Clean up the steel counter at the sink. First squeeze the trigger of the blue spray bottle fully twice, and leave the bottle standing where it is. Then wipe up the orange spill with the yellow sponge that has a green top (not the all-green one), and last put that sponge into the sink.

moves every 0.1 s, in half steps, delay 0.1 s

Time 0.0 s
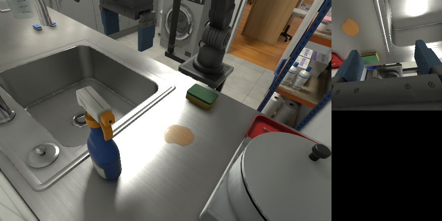C544 R484546353500600500420500560094

hold
R499504496495500503500
R498508487487500506500
R499514478480500510500
R498518474472498514500
R496518469469498517500
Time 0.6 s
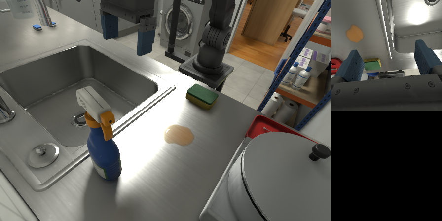C544 R484549349493599486420503560094

R496520467468500519500
R496520469466500518500
R495518471467498516500
R497518470467498516500
R497518470469498517500
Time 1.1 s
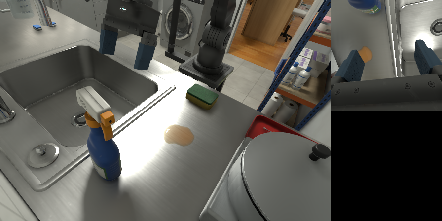C544 R482554342479589460419507558094

R499516470468500519500
R500516468468500519500
R500516468468502519500
R502516469468502519500
R504514468470504520500
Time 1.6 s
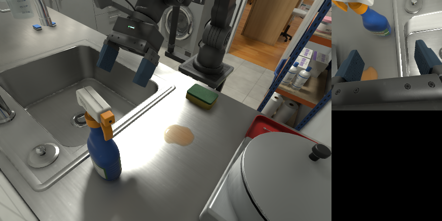C544 R482559333465569437417509556094

R505512466472506522500
R507510466473508523500
R509510467475510523500
R509508467475512525500
R511508468477514526500
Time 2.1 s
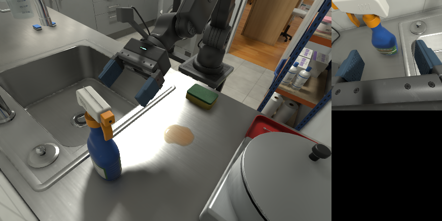C544 R484562324446540426420505560094

R513508468477516524500
R513506468479516525500
R515506469479516525500
R516506470479516525500
R515504475482514521500
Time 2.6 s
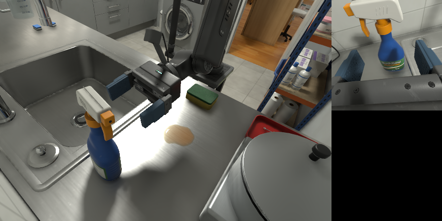C544 R488564316431514429429501570094

R511502480486510516500
R506502489490506511500
R502502494
hold
R500500500
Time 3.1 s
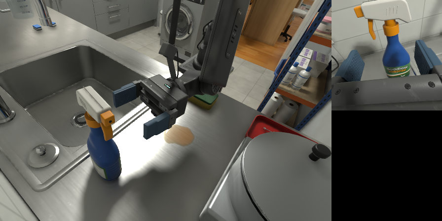C544 R490564313425500434434500575094

hold
R490500492
R472502478500500500488
R458504467
R454502461500502500500
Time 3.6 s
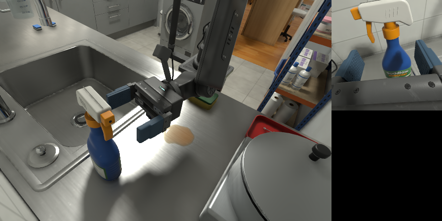C544 R486565310425500434434500575094

R456500462
R463500466
R475500479
R491500491
hold
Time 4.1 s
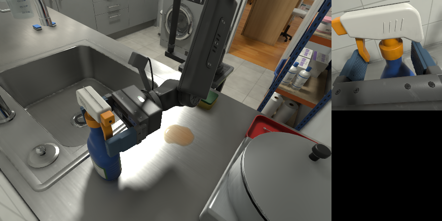C544 R476565302425500434434500575082

R500500500500500500463
hold
hold
hold
hold
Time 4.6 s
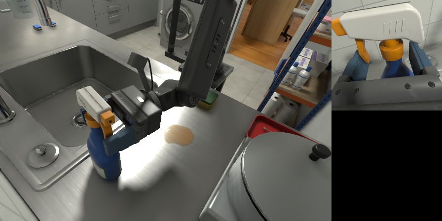C544 R476565301425500434434500575071

hold
hold
hold
hold
R500500500500500500492
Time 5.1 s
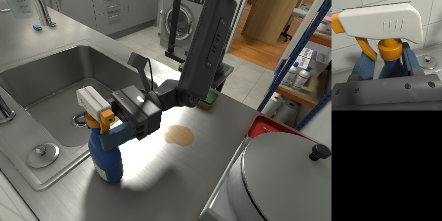C544 R476565302425500434434500575050

hold
hold
hold
hold
hold
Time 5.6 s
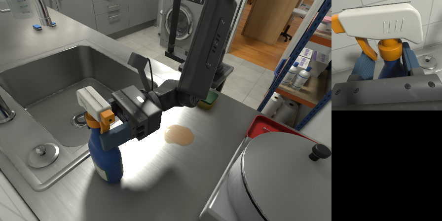C544 R476565301425500434434500575050

hold
R500500500500500500520
hold
hold
hold
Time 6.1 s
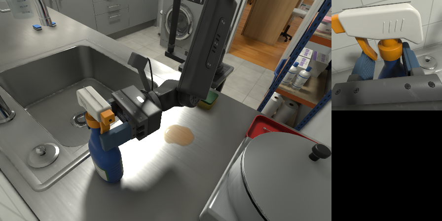C544 R476565301425500434434500575056

hold
hold
hold
hold
hold
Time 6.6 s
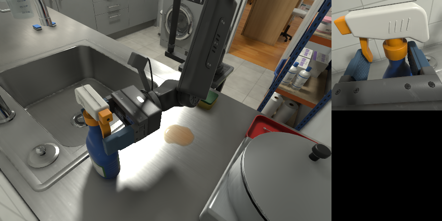C544 R476565301425500434434500575070

R500500500500500500475
hold
hold
hold
hold
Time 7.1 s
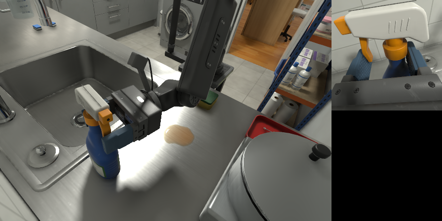C544 R476565302425500434434500575062

hold
hold
hold
R500500500499500497492
hold
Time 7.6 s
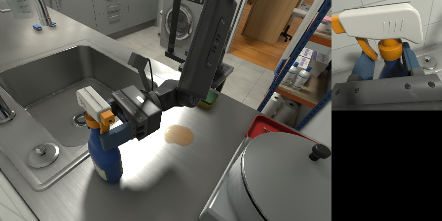C544 R476565302425500434434499575051

hold
hold
hold
R502500501498500499540
R502500501498500499540
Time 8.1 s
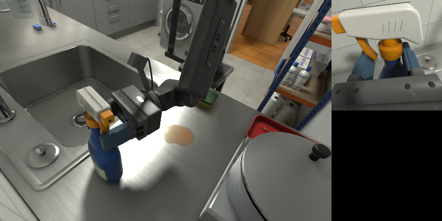C544 R476565302425500434434500575051

R500500500500500500540
R500500500501500498540
R500500500499500497529
hold
hold
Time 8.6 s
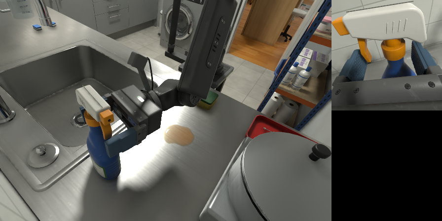C544 R476565302425500434434500575088

hold
hold
hold
R521500518
R545500536502498501500
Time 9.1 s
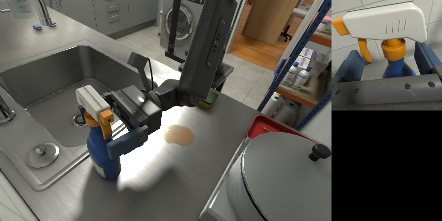C544 R477565302425500434434501575094

R555502544512492502500
R554508541521486501500
R547510535527480501500
R540512530531478502500
R537512529531476502500
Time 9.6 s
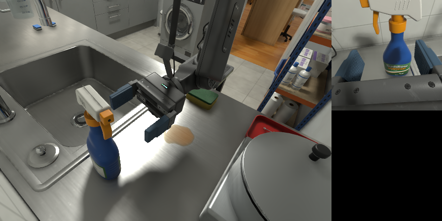C544 R491567313434513426425486564094

R535514527531476502500
R535514528531476502500
R536514531532476500500
R537514535532476500500
R537514535529476501500
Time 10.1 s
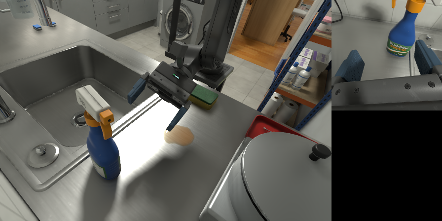C544 R501571321452535420413470539094

R537514535529476501500
R539514536530476499500
R539514536530476499500
R539516536532476500500
R540516537532476500500
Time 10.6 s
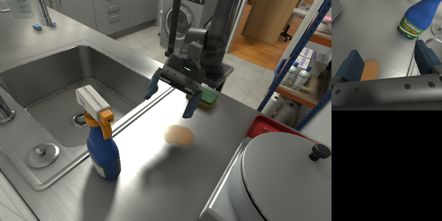C544 R510574330468555423408463512094

R540514537529476501500
R539514536529474501500
R539516536531474502500
R539516536531476502500
R540516539529476501500
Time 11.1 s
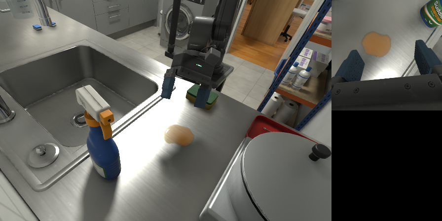C544 R522579341485577438410464477094

R537516542529476501500
R537514542529476501500
R537514542531476502500
R537512542531474502500
R536512544531474502500
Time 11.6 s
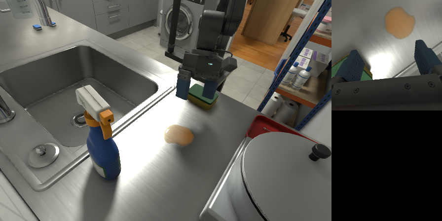C544 R531582351494590457418471451094

R536512544529476501500
R538512544531476502500
R538510544531476502500
R537510542532478500500
R533510539529478501500
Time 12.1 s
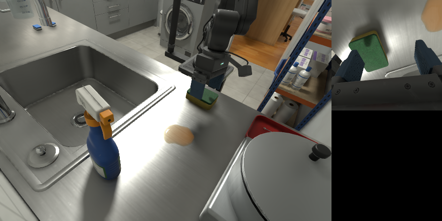C544 R542585364500599486433490426094

R527508532523480501500
R519506525519486500500
R510504514511492499500
hold
hold
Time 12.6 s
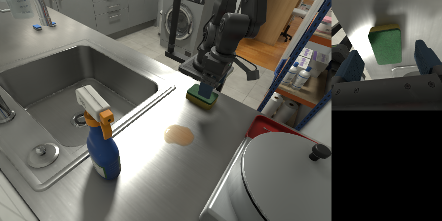C544 R546587370500600500443500418094

R500500500
R499502502
R494514506500502500500
R485528512500504500486
R480540516500504500500
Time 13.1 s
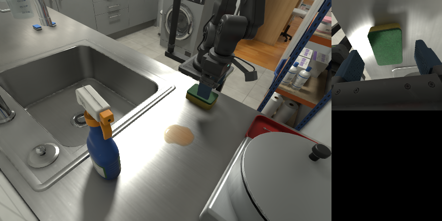C544 R546589370500600500442500419094

R480546516500504500500
R488544511
R494536504
R500520500
R500506500
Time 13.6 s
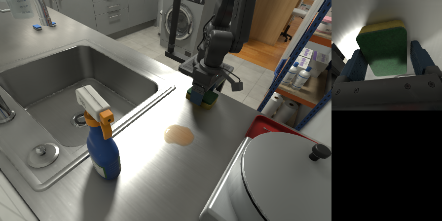C544 R542599373500600500440500420080

hold
R500500500500500500467
hold
hold
hold
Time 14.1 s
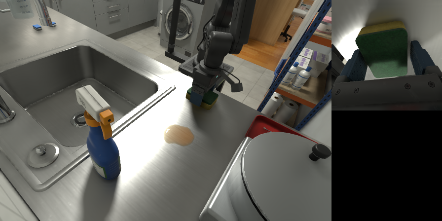C544 R542600373500600500440500420080

hold
hold
hold
hold
hold
